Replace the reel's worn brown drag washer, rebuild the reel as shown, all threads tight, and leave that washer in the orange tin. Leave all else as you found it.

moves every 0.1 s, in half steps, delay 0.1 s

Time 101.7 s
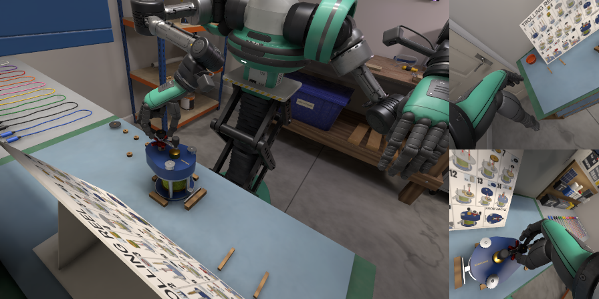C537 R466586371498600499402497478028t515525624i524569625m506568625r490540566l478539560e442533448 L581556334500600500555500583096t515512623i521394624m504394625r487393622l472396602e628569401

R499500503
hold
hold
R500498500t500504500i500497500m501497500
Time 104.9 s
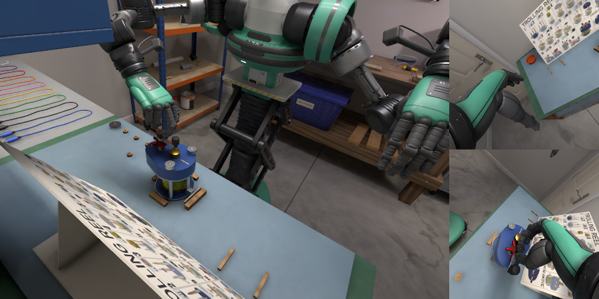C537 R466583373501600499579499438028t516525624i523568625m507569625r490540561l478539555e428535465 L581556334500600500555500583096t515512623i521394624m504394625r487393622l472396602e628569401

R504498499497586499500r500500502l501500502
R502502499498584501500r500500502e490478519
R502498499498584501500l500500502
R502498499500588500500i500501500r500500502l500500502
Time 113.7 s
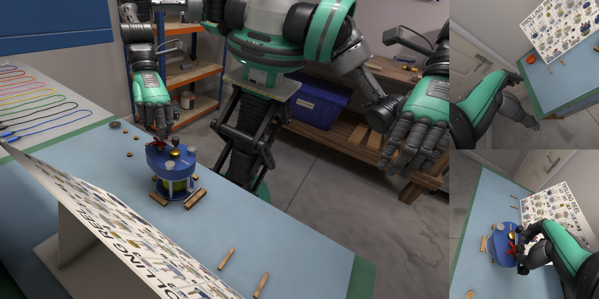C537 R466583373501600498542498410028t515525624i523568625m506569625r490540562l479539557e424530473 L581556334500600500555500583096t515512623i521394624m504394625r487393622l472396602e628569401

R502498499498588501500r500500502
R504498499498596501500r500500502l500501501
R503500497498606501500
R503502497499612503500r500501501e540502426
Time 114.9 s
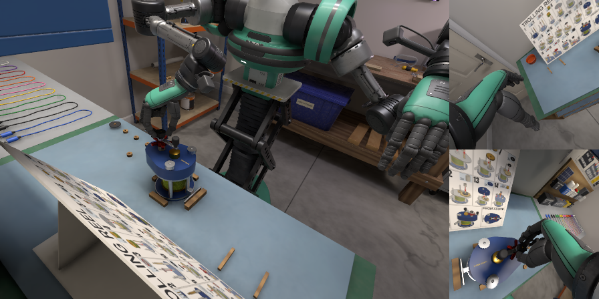C537 R466586372496600499402496479019t515529625i523563626m506563626r490540566l479539560e443533447 L581556334500600500555500583096t515512623i521394624m504394625r487393622l472396602e628569401

R502500499500426500500t501509497i500496498m500497498r500500497l500500497
R501500502500396500500m500496498e432482574
R500498504500386500500t500508498r500500497
R499498503501386497500t500509497i499497499m500496498r500500497l501501498
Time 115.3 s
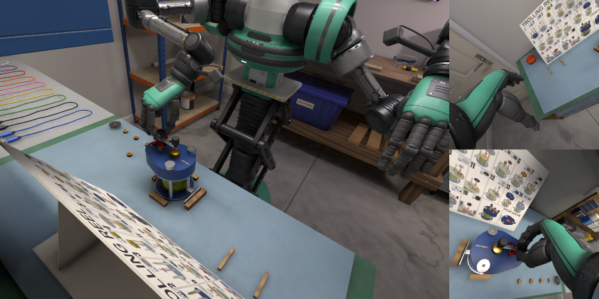C537 R466586372497600498429496430015t516531624i524561625m506562625r490540563l479539557e434531455 L581556334500600500555500583096t515512623i521394624m504394625r487393622l472396602e628569401

R499500503501386497500t499510497i499496499m500495498l501501498e454492579
R499498503499394498500t499510497r500500497l501501498e468482560
R498498501499406498500l500500498
R498498501499416498500i499495499r500501497l500500498
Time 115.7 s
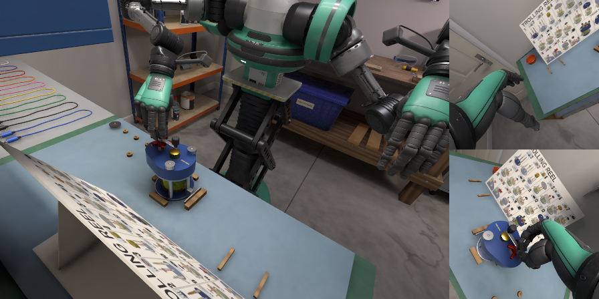C537 R466586373499600498501498400015t516532623i523561625m506563625r490540560l479541554e425528471 L581556334500600500555500583096t515512623i521394624m504394625r487393622l472396602e628569401

R498498501499420498500l500500498
R498498501499420498500
R498498501501420497500r499501498l500501498
R498498501501410497500e525552460
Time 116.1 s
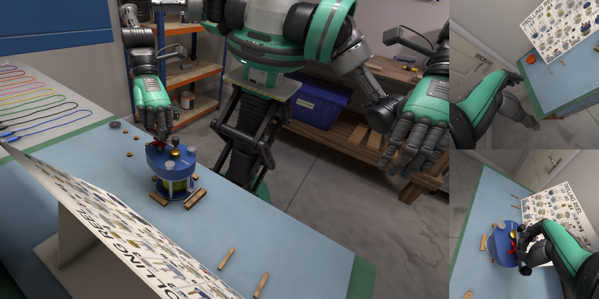C537 R466586373500600497550497414015t516532623i523561625m506563625r491541558l479541552e424530473 L581556334500600500555500583096t515512623i521394624m504394625r487393622l472396602e628569401

R499498503501398497500
R501498502503390497500
R503498501503390497500t499507498i499496498r500501500
R503498501501424497500t500503499i500498499m500498499
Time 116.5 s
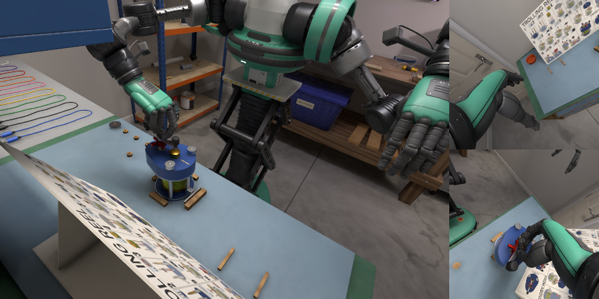C537 R465586373503600499598497478015t516532623i523561625m506563625r490542556l478542551e432538460 L581556334500600500555500583096t515512623i521394624m504394625r487393622l472396602e628569401

R503498503500468500500t501500500i500501500m500501500r500499500
Rt501500500i500502501m500502500r500499500
R501498504500502500500t500499500i500503501m500502500
R500492500500538500500i500503500m500502500e468498534
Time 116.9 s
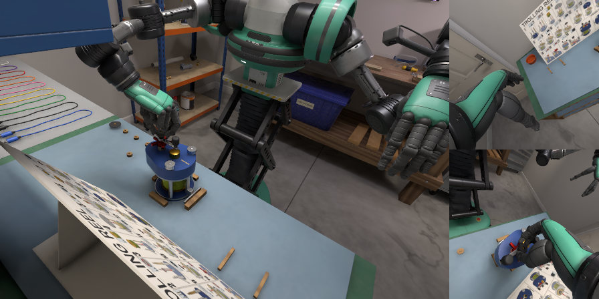C537 R466585373503600500600497502019t516530624i523563625m506564625r490541556l478542551e439538451 L581556334500600500555500583096t515512623i521394624m504394625r487393622l472396602e628569401

R499486498501582502500t501498500i500504500m500504500e438496578
R499486503501604502500t501498499m500503500e433492591
R501490504498608501500t500498500i500503500r500500502l500499501e445482584
R503494501497602499500t499498500m500501500l500499504
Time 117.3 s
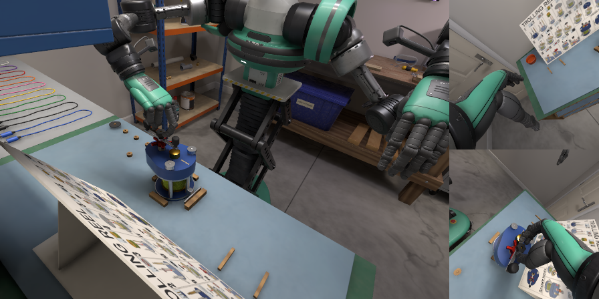C537 R466584373501600499585499447025t516528624i523567625m506568625r490541556l478541551e430537463 L581556334500600500555500583096t515512623i521394624m504394625r487393622l472396602e628569401

R502494499497592499500r500499506l500499503
R503498497497586499500t499499500i500501500r500499504l501499505
R503500497497586499500l500500503e494488511
R502500499498588501500t500499500r500500502l500500503
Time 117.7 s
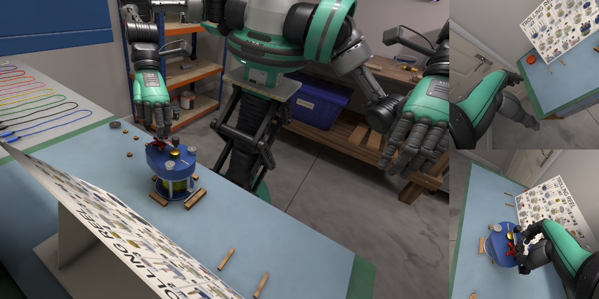C537 R466583373501600498540498408027t515526624i523568625m506569625r490540561l478540555e424531473 L581556334500600500555500583096t515512623i521394624m504394625r487393622l472396602e628569401

R502498499499592503500r500500502
R504496499499602503500r500500502
R503500497498610501500r500500502l501500501
R501504497498614501500r500500502e551506417
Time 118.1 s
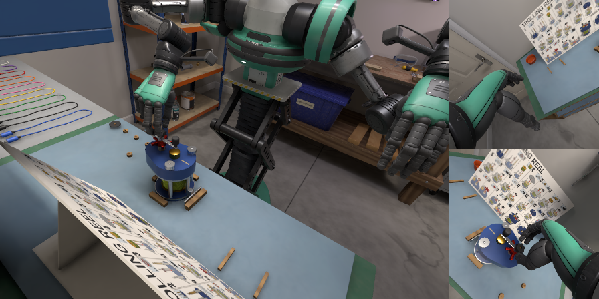C537 R466583373499600497463497407028t515525624i523569625m506569625r490540564l478540558e426531469 L581556334500600500555500583096t515512623i521394624m504394625r487393622l472396602e628569401

R499510498501616502500r500500502
R499512498503616503500l500499501
R500512500503598501500e569518430
R500506500501554502500
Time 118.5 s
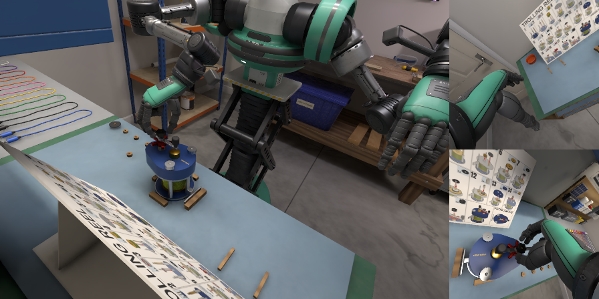C537 R466585372498600499406497465028t515525624i523569625m506569625r490540566l479539559e438535452 L581556334500600500555500583096t515512623i521394624m504394625r487393622l472396602e628569401

hold
hold
hold
hold
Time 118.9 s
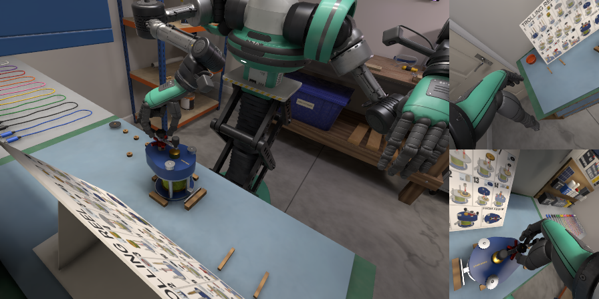C537 R466586372497600499402497479028t515525624i523569625m506569625r490540566l479539560e443536447 L581556334500600500555500583096t515512623i521394624m504394625r487393622l472396602e628569401

R503498501502500499500i500499500m500499500
Rt500505500i500495500m500496500
R502498499t500508500
R500498500500492500500t500503500i500495500m500496500
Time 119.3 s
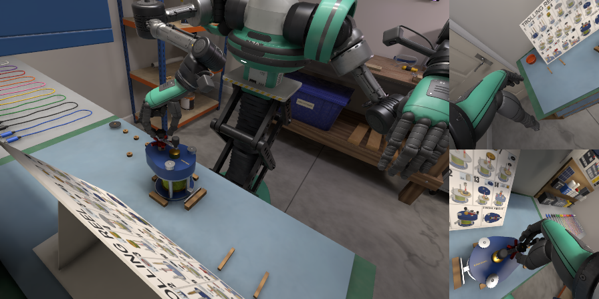C537 R466586372497600500402497479023t515528624i523566625m506566625r490540566l479539560e443535447 L581556334500600500555500583096t515512623i521394624m504394625r487393622l472396602e628569401

R500498500500454500500t500502500i500495500m500496500
R501498502500412500500t500502500m500501500
R501498504500390500500e431482577
R502498506500386500500m500498499
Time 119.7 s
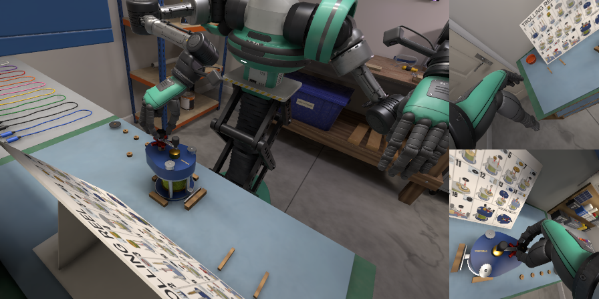C537 R467585372497600499420497440017t516531624i524561626m506565625r490540566l479539560e437534453 L581556334500600500555500583096t515512623i521394624m504394625r487393622l472396602e628569401

R500500504500386500500t499506498i500496499m500494499r500500497l500501498
R499500503501386497500t500510497i499494498m500492498l501500497e458494574
R499498503499396498500m500495499r500500497l501501497e472482554
R499498503499408498500t499510497i499493498m500494498r500500497l501501498
